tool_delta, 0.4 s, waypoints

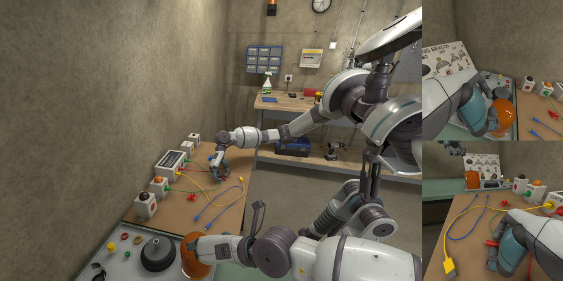R 66 804 974, 34 87 -36, -74 1 -68, 12, tips 24 36 133, 26 81 135, 8 55 93. L -12 583 409, -15 77 62, 97 0 23, 11, tips 24 -36 133, 26 -81 135, 8 -54 93. Base. Camera 803, 0 49 87, 100 1 0

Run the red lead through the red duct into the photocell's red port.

R498500503500500500499t500501501i500498500m500500500 L500500500500500500500t500500500i499499500m500500500 B500500500
